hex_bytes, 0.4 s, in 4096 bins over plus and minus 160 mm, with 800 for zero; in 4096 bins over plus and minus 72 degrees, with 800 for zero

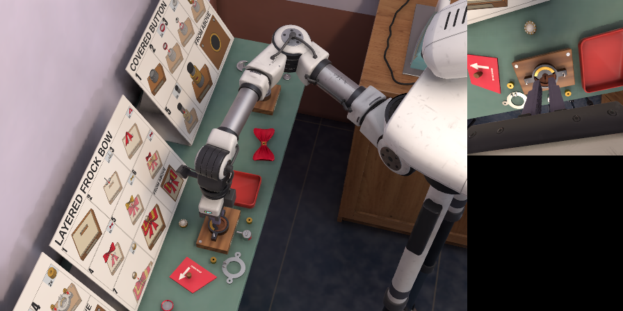R -68 1478 888, 1 100 0, 28 0 96, 13. Base. Camera 1550, -2 81 59, 100 2 0

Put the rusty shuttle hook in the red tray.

8048008B3800800800E17800800800
